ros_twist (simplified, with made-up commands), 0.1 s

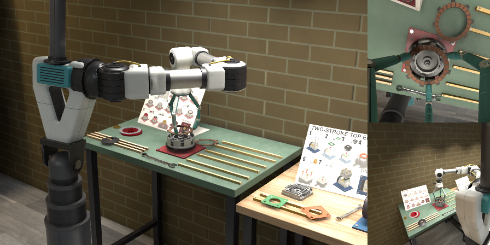R 499 -203 98, 2 -1 -100, -41 -91 0, 88, tips 0 -49 199, 44 26 200, -45 26 200. Camera -1306 -1213 827, 83 46 -32, 48 -88 -1

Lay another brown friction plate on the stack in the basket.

twist: {linear: {x: -0.004, y: -0.003, z: -0.043}, angular: {x: 0.00, y: 0.00, z: 0.00}}
gripper: {position: 0.073}
thumb: {thumb_x: 0.000, thumb_y: 0.000, thumb_z: 0.000}
index: {index_x: 0.000, index_y: 0.000, index_z: 0.000}
middle: {middle_x: 0.000, middle_y: 0.000, middle_z: 0.000}
